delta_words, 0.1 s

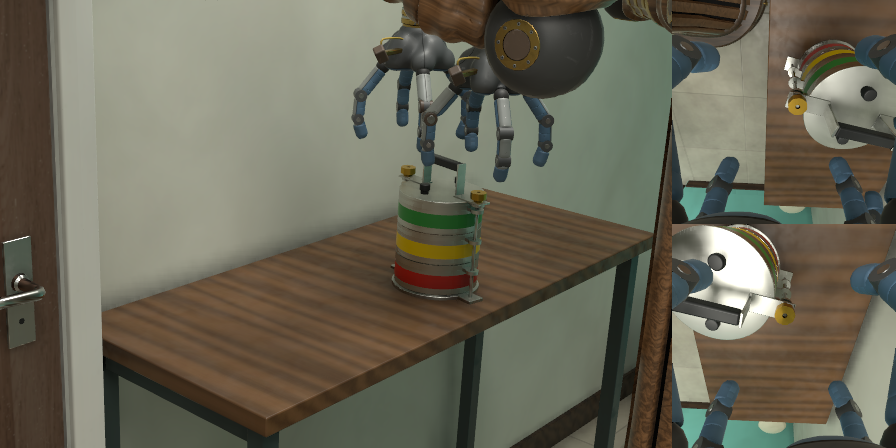R 150 452 1899, 0 100 0, -13 0 99, 160, tips 0 -92 179, 88 0 179, 0 88 179, -88 0 179. L 256 451 1731, 0 100 0, -99 0 -13, 161, tips 0 92 179, 85 0 179, 0 -89 179, -89 0 179. Camera 711, 1 32 95, 100 -4 0

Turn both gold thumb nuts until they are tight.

R close 18t500508500i488500500m500488500r512500500 L right 0 close 15t500492500i488500500m500510500r511500500
